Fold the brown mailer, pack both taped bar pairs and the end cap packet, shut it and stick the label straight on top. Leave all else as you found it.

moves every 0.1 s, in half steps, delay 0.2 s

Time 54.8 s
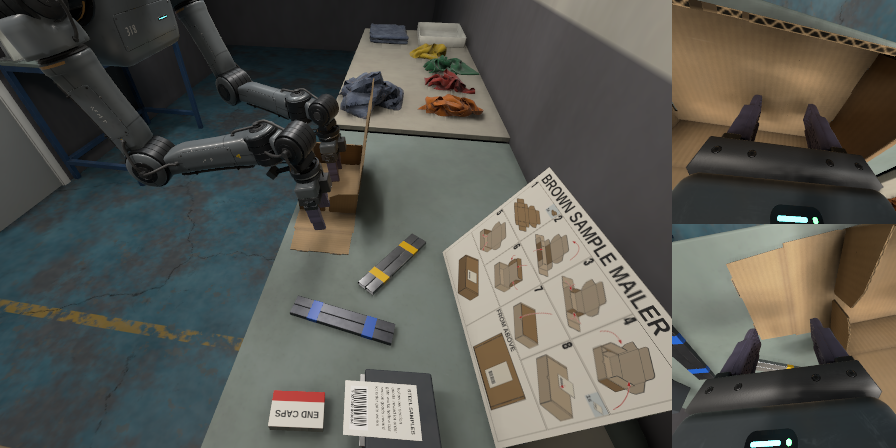C543 R491637399522597504510494599071e392602412 L499651468518598499510500600060e413598518

R499510493 L490536506
hold
hold
hold
hold
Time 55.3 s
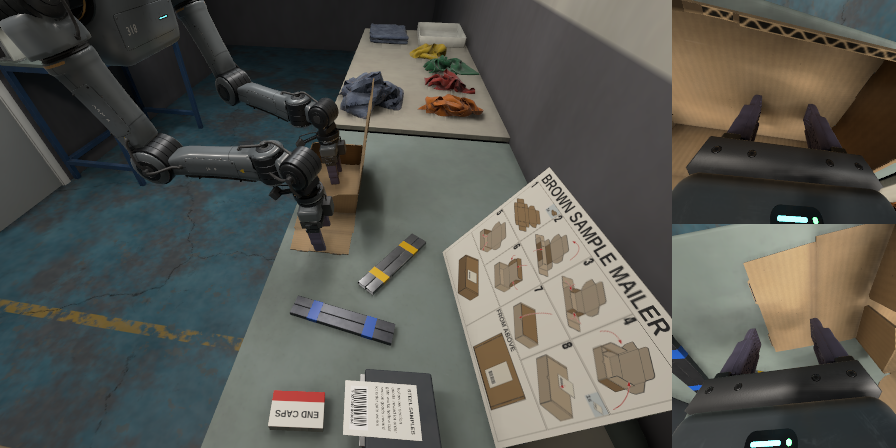C543 R491645393518598505510493599071e394601413 L499652468518598498510500600060e413598518

R496502498
hold
hold
R496504498
R494518500
R490532501
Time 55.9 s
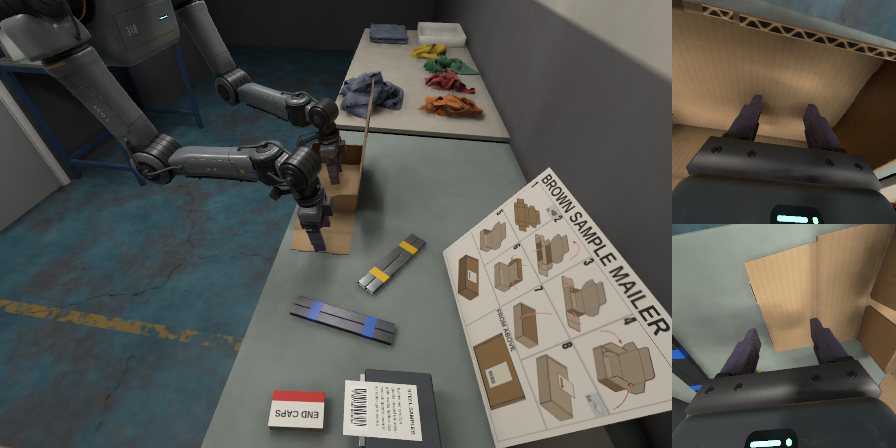C543 R491646393518598505510493599071e394601412 L499652468518598498510500600060e413598518

R490532504
R494524505
R498514515
R500504527
R497494524
